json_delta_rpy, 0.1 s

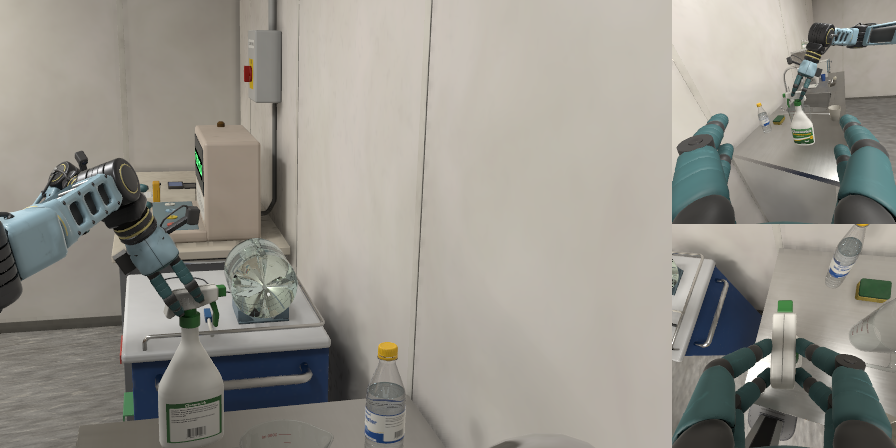R 510 -101 1195, 47 21 -86, 22 -97 -12, 17, tips 19 -16 130, 19 17 131, -19 17 131, -19 -16 131. L 395 251 1262, 44 -90 -7, -88 -41 -23, 112, tips 19 66 131, 19 -66 131, -19 -66 131, -19 66 131. Camera 465 -1255 1607, 23 94 -25, 97 -24 2

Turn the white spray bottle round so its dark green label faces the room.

{"right": {"position": {"x": -2.8, "y": 2.0, "z": 0.1}, "rotation": {"roll": -0.2, "pitch": -0.1, "yaw": 4.3}, "grip": 0.02}}
